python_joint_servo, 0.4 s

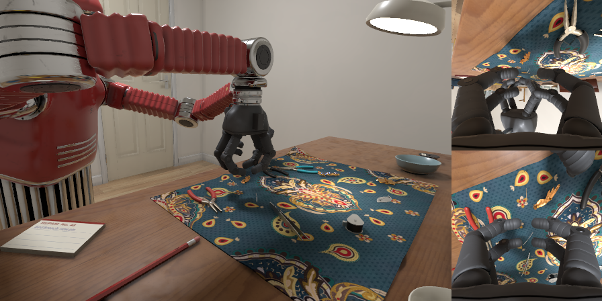R joints 121 40 -98 85 -80 92 -164, 635 -246 40, 0 0 -100, 89 46 0, 14, tips 18 -15 131, 18 15 130, -18 15 131, -18 -15 131. L joints 91 6 -56 69 -91 73 55, 651 -151 62, 1 -73 -68, 100 1 0, 26, tips 18 22 130, 18 -20 130, -18 -20 130, -18 21 130. Torso joints 185. Camera 594 -757 222, 0 97 -25, 100 1 2
right.servo_j([2.108, 0.706, -1.717, 1.477, -1.390, 1.599, -2.864])
right.gripper.move(0.014)
right.move_thumb(0.018, -0.015, 0.131)
right.move_index(0.018, 0.015, 0.130)
right.move_middle(-0.018, 0.015, 0.131)
right.move_ring(-0.018, -0.015, 0.131)
left.servo_j([1.583, 0.098, -0.985, 1.206, -1.596, 1.275, 0.961])
left.gripper.move(0.026)
left.move_thumb(0.018, 0.022, 0.130)
left.move_index(0.018, -0.020, 0.130)
left.move_middle(-0.018, -0.020, 0.130)
left.move_ring(-0.018, 0.021, 0.130)
torso.move(0.185)

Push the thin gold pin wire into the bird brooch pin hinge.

right.move_ring(-0.018, -0.016, 0.131)
left.servo_j([1.577, 0.084, -0.979, 1.180, -1.582, 1.272, 0.920])
left.gripper.move(0.025)
left.move_thumb(0.018, 0.021, 0.131)
left.move_index(0.018, -0.021, 0.131)
left.move_middle(-0.018, -0.021, 0.131)
